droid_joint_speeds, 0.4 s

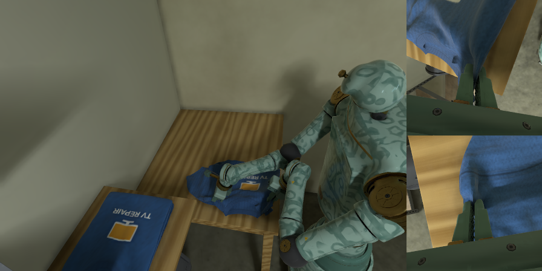R joints 42 -12 -28 60 21 -94 64, 593 -23 45, 41 -4 -91, -8 -100 0, 4. L joints 52 13 -88 120 74 -137 46, 338 -1 96, 44 0 -90, -89 17 -43, 5. Torso joints 368. Base. Camera 404 669 1042, 21 -74 -64, -98 -17 -12

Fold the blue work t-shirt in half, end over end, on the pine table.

[0.01, -0.02, 0.16, 0.28, 0.13, -0.37, -0.06, 1.00, 0.17, -0.06, 0.11, 0.08, 0.26, -0.05, -0.22, 0.97, 0.000, 0.000, 0.000, 0.000]
